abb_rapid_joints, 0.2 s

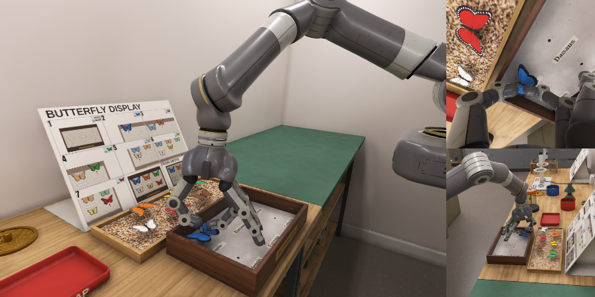R joints -7 59 55 98 139 -57 67, 451 442 850, -2 12 -99, -84 -54 -5, 7, tips 0 -16 157, 30 115 165, 0 15 160, -30 115 165. Torso joints 765. Base. Camera 132 819 1156, 57 -78 -26, -80 -60 5
MoveAbsJ [-7.0,59.4,55.2,98.5,138.7,-57.2,67.1], vmax, fine, tool0;
g_MoveTo 7.3;
Set_thumb [0.0,-16.0,157.5];
Set_index [30.3,114.9,164.8];
Set_middle [0.0,14.5,159.8];
Set_ring [-30.3,114.9,164.8];
Set_torso [765.2];
Set_base [0.0,0.0,0.0];

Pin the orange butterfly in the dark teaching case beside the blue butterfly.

g_MoveTo 7.9;
Set_thumb [0.0,-15.8,157.5];
Set_index [30.3,123.1,158.2];
Set_middle [0.0,14.1,159.8];
Set_ring [-30.3,123.1,158.2];
Set_base [0.1,0.0,0.0];
